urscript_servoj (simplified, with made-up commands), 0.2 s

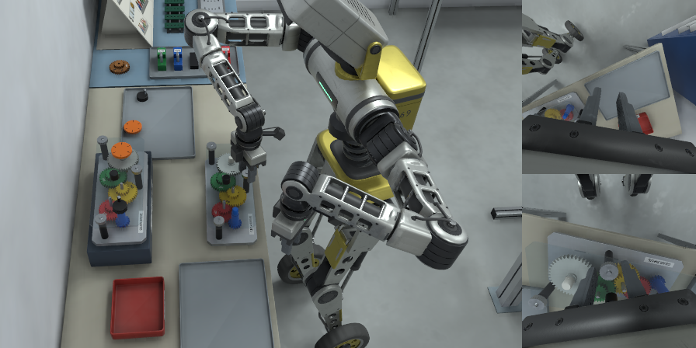R joints 94 21 -108 123 -96 74 -87, 296 -37 945, 0 0 -100, -17 99 0, 38. L joints 135 77 -117 122 -73 100 -9, 333 325 1122, 0 0 -100, 80 59 0, 26. Torso joints 470. Base. Camera 726 1016 2261, -27 -60 -76, -93 36 5
right: servoj([1.6351, 0.3635, -1.8898, 2.1426, -1.6824, 1.2930, -1.5226])
right: rq_move(167)
left: servoj([2.3556, 1.3443, -2.0369, 2.1326, -1.2744, 1.7380, -0.1608])
left: rq_move(195)
set_torso([0.470])
set_base([0.000, 0.000, 0.0000])

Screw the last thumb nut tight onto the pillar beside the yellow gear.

right: servoj([1.6357, 0.3630, -1.8906, 2.1428, -1.6820, 1.2929, -1.5332])
